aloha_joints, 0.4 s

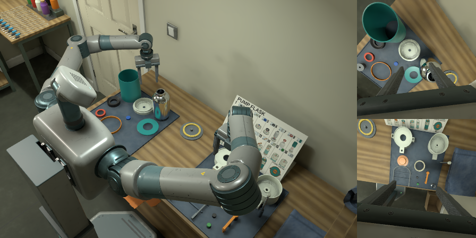R joints -12 124 15 123 119 -73 37, 435 -416 389, 0 0 -100, 0 -100 0, 128. L joints 89 46 -87 92 89 -93 102, 651 300 252, 0 0 -100, 83 -56 0, 80. Torso joints 783. Base. Camera -221 -744 1393, 50 46 -73, 69 -72 1
[1.557, 0.798, -1.512, 1.614, 1.560, -1.616, 1.787, 0.63, -0.212, 2.169, 0.258, 2.148, 2.077, -1.266, 0.641, 1.00, 0.783, 0.000, 0.000, 0.000]

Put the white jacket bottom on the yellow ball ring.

[1.378, 0.870, -1.577, 1.577, 1.445, -1.415, 1.773, 0.63, -0.215, 2.169, 0.258, 2.149, 2.075, -1.264, 0.642, 1.00, 0.784, 0.000, 0.000, 0.000]
